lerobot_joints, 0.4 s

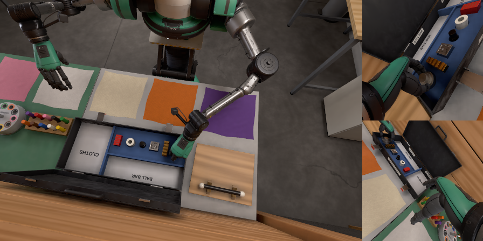R joints 5 72 33 119 88 -87 -2, 424 -370 1060, 0 0 -100, 91 42 0, 96, tips 15 -12 123, 21 106 124, 4 106 125, -13 107 122, -28 104 102. L joints 82 40 -83 87 63 -51 23, 613 108 857, 1 1 -100, -87 49 0, 31, tips 16 -22 124, 23 -69 126, 5 -68 125, -10 -43 55, -22 -42 51. Torso joints 232. Base. Camera 774 134 1687, -35 -4 -94, -16 99 1
{"right_j1.pos": 5.0, "right_j2.pos": 71.9, "right_j3.pos": 32.6, "right_j4.pos": 118.9, "right_j5.pos": 88.5, "right_j6.pos": -86.9, "right_j7.pos": -2.0, "right_grip.pos": 100, "right_thumb_x.pos": 14.9, "right_thumb_y.pos": -12.0, "right_thumb_z.pos": 123.1, "right_index_x.pos": 21.1, "right_index_y.pos": 105.6, "right_index_z.pos": 124.2, "right_middle_x.pos": 3.9, "right_middle_y.pos": 106.3, "right_middle_z.pos": 125.3, "right_ring_x.pos": -12.6, "right_ring_y.pos": 106.7, "right_ring_z.pos": 121.6, "right_little_x.pos": -28.2, "right_little_y.pos": 104.4, "right_little_z.pos": 102.2, "left_j1.pos": 81.7, "left_j2.pos": 40.3, "left_j3.pos": -83.5, "left_j4.pos": 87.2, "left_j5.pos": 63.4, "left_j6.pos": -50.6, "left_j7.pos": 23.1, "left_grip.pos": 33, "left_thumb_x.pos": 16.5, "left_thumb_y.pos": -22.3, "left_thumb_z.pos": 124.4, "left_index_x.pos": 23.3, "left_index_y.pos": -68.9, "left_index_z.pos": 125.6, "left_middle_x.pos": 5.4, "left_middle_y.pos": -68.2, "left_middle_z.pos": 124.6, "left_ring_x.pos": -10.0, "left_ring_y.pos": -43.2, "left_ring_z.pos": 55.5, "left_little_x.pos": -21.8, "left_little_y.pos": -41.5, "left_little_z.pos": 50.8, "t1.pos": 232.2, "forward.pos": 0.0, "left.pos": 0.0, "turn_left.pos": 0.0}

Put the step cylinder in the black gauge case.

{"right_j1.pos": 5.0, "right_j2.pos": 71.9, "right_j3.pos": 32.6, "right_j4.pos": 118.8, "right_j5.pos": 88.5, "right_j6.pos": -86.9, "right_j7.pos": -2.0, "right_grip.pos": 100, "right_thumb_x.pos": 14.9, "right_thumb_y.pos": -12.0, "right_thumb_z.pos": 123.1, "right_index_x.pos": 21.1, "right_index_y.pos": 105.6, "right_index_z.pos": 124.3, "right_middle_x.pos": 3.9, "right_middle_y.pos": 106.3, "right_middle_z.pos": 125.3, "right_ring_x.pos": -12.6, "right_ring_y.pos": 106.7, "right_ring_z.pos": 121.6, "right_little_x.pos": -28.2, "right_little_y.pos": 104.3, "right_little_z.pos": 102.2, "left_j1.pos": 81.3, "left_j2.pos": 40.3, "left_j3.pos": -83.5, "left_j4.pos": 87.2, "left_j5.pos": 63.1, "left_j6.pos": -50.2, "left_j7.pos": 23.2, "left_grip.pos": 17, "left_thumb_x.pos": 18.8, "left_thumb_y.pos": -57.4, "left_thumb_z.pos": 112.2, "left_index_x.pos": 20.8, "left_index_y.pos": -47.9, "left_index_z.pos": 118.6, "left_middle_x.pos": 5.4, "left_middle_y.pos": -54.2, "left_middle_z.pos": 119.6, "left_ring_x.pos": -10.2, "left_ring_y.pos": -43.5, "left_ring_z.pos": 55.3, "left_little_x.pos": -21.4, "left_little_y.pos": -41.5, "left_little_z.pos": 50.8, "t1.pos": 232.2, "forward.pos": 0.1, "left.pos": -0.1, "turn_left.pos": 0.0}
